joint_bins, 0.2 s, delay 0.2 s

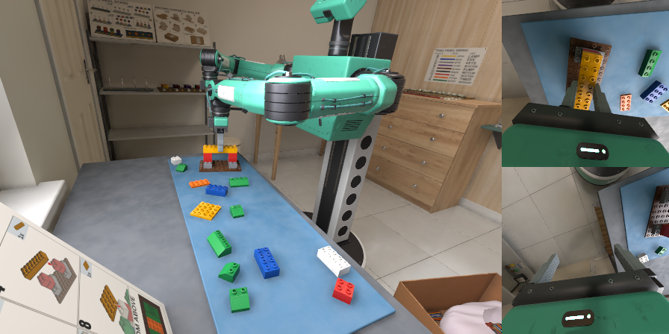R joints 100 67 -90 123 -82 96 -113, 463 -320 192, 0 -1 -100, 18 98 -1, 110. L joints 89 13 -94 101 88 -86 72, 501 -49 92, 0 0 -100, 27 96 0, 30. Torso joints 514. Base. Camera 776 788 401, -40 -82 -40, -91 42 6

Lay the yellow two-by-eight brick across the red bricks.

128 128 128 128 128 128 128 255 128 128 128 128 128 128 128 96 128 128 128 128
